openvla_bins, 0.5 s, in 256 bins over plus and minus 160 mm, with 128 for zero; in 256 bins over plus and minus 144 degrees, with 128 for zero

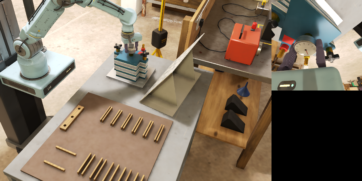R -46 -218 1420, -4 75 66, -91 25 -34, 47. Base. Camera 962, 4 -75 -66

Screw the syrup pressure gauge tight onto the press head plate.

131 117 142 126 166 162 134 128 128 128
